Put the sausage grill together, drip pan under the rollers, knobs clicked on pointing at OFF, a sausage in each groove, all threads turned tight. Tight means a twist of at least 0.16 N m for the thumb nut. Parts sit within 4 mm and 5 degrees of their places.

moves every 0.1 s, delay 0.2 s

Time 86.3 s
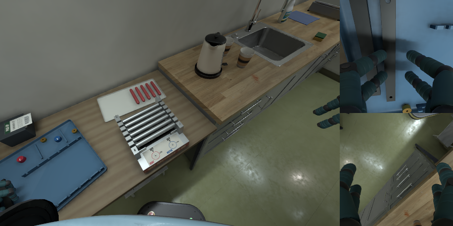C554 R602570292500600500404500529112t519434631i519566631m481566631r481434631e628549228 L361647264509599508570488571027t519522631i519478631m481478631r481522631e385551202

L506495506
L502489502499500500500
L499487498497500503500
L498489496495500505500
L499493496494500506500
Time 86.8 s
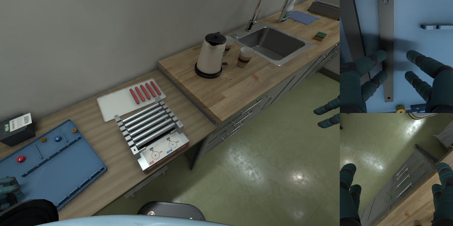C554 R602570292500600500404500529112t519434631i519566631m481566631r481434631e628549229 L363645266508599508570489571027t519522631i519478631m481478631r481522631e384548202

L499495497494500506500
L499497498
hold
hold
hold
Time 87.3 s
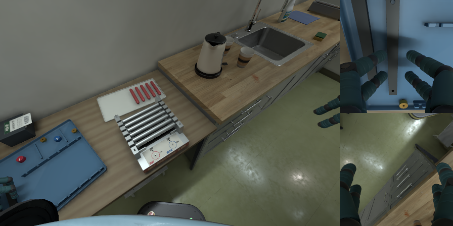C554 R602570292500600500404500529112t519434631i519566631m481566631r481434631e628549229 L362642265500600500570500571027t519522631i519478631m481478631r481522631e384546204

L499504498i500501500r500499500
L498509498500501500500t500496499i500506498m500505499r500494498
L497513498t500499500i500501500m500499500r500499500
L498514498t500497499i500505499m500505499r500495499
L499514499t500501501i500498501m500499501r500502501
L499512499e497505504
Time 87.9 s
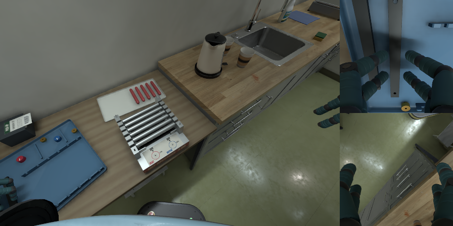C554 R602570292500600500404500529112t519434631i519566631m481566631r481434631e628549229 L362645264500600500571500571023t519520631i519481630m481480630r481519630e383546205

Le499505501
L500503499
hold
Lt500494500i500505500m500505500r500495500
hold
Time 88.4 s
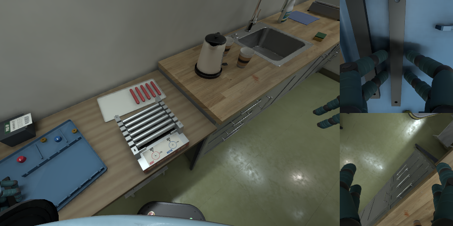C554 R602570292500600500404500529112t519434631i519566631m481566631r481434631e628549228 L361649264500600500571500571025t519521631i519480631m481479631r481520631e382548206

Lt500494500i500505500m500506500r500495500
L500501500t500494500i500505500m500506500r500495500
Lt500498499i500503499m500503499r500497499
Lt500495498i500508497m500507497r500493497
Lt500492496i500513495m500512495r500488495
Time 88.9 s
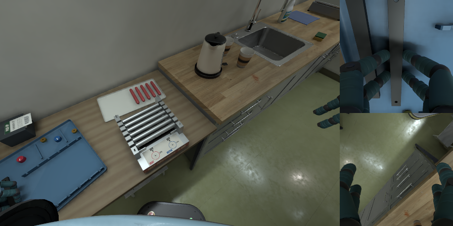C554 R602570292500600500404500529112t519434631i519566631m481566631r481434631e628549229 L361649264500600500571500571016t519515632i519483632m481484632r481516632e382548206

hold
hold
hold
L500492499
L502484500
L509477505
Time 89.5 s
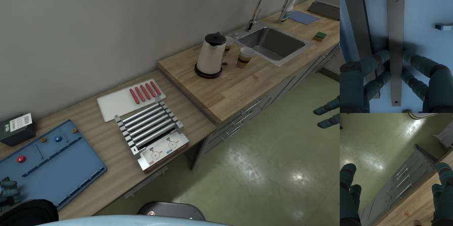C554 R602570292500600500404500529112t519434631i519566631m481566631r481434631e628549228 L361649264500600500571500571014t519514631i519484631m481485631r481515631e382548206

L519476511500501500500
L533477519e501496499
L545479526500502500500e497499506
L552481531500502500500e493502512
L556481532500503499500e490503517
